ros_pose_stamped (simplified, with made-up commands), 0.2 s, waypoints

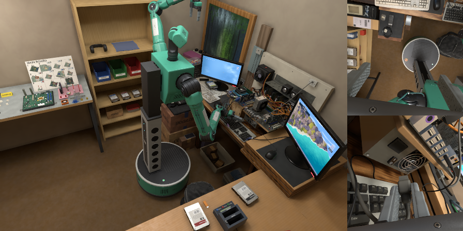R 607 -274 875, 73 -65 -23, -13 -46 88, 19. L 392 315 1586, 0 0 -100, 0 -100 0, 110. Base. Camera -584 -1286 2068, 36 68 -64, 90 -43 5
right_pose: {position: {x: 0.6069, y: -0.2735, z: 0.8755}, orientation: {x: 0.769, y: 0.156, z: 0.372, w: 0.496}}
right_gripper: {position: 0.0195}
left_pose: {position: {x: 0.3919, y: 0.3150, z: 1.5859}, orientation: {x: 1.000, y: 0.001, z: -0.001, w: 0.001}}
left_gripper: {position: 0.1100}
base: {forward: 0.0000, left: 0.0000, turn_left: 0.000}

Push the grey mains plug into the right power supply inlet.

right_pose: {position: {x: 0.6159, y: -0.2674, z: 0.8807}, orientation: {x: 0.733, y: 0.202, z: 0.352, w: 0.546}}
right_gripper: {position: 0.0004}
left_pose: {position: {x: 0.3916, y: 0.3149, z: 1.5860}, orientation: {x: 1.000, y: 0.001, z: 0.000, w: 0.000}}
base: {forward: -0.0001, left: 0.0000, turn_left: 0.000}
